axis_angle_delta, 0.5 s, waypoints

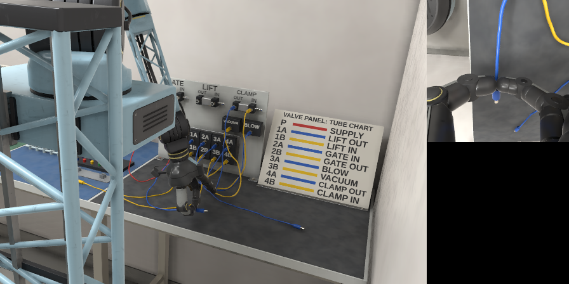R 536 -13 895, 11 -25 -96, 99 8 9, 0, tips 0 -14 158, 30 113 166, 0 7 161, -30 113 167. Camera -487 -442 1528, 88 33 -34, 37 -93 6

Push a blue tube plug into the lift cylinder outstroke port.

position: 0.1 0.0 0.9; rotation: -0.39 0.64 -0.67 0.2; thumb: 0.0 0.7 -0.4; index: 0.0 -1.0 0.7; middle: 0.0 -1.2 -0.8; ring: 0.0 -1.3 0.7
